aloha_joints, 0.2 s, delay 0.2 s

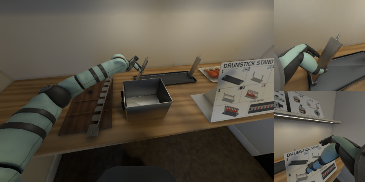R joints -21 68 90 130 111 -98 100, 310 -484 1242, 71 31 -63, 60 -73 33, 81, tips 13 -10 103, 18 89 104, 3 90 105. L joints 81 32 -58 71 67 -49 100, 684 -32 996, 11 -74 -67, -98 -17 3, 22, tips 12 -15 104, 13 -62 105, 5 -38 53. Torso joints 222. Base. Head 0 38. Camera 157 -2 1345, 69 0 -73, 0 -100 0
[1.409, 0.561, -1.010, 1.241, 1.172, -0.854, 1.753, 0.28, 0.012, -0.015, 0.104, 0.013, -0.062, 0.105, 0.005, -0.038, 0.053, -0.364, 1.179, 1.564, 2.269, 1.944, -1.702, 1.739, 1.00, 0.013, -0.010, 0.103, 0.018, 0.089, 0.104, 0.003, 0.090, 0.105, 0.222, 0.000, 0.000, 0.000, -0.001, 0.663]

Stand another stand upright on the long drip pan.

[1.346, 0.586, -0.973, 1.276, 1.136, -0.753, 1.746, 0.09, 0.014, -0.033, 0.101, 0.015, -0.044, 0.101, 0.005, -0.037, 0.053, -0.364, 1.179, 1.565, 2.269, 1.945, -1.702, 1.739, 1.00, 0.013, -0.010, 0.103, 0.018, 0.089, 0.104, 0.003, 0.090, 0.105, 0.222, 0.000, 0.000, 0.000, -0.002, 0.663]
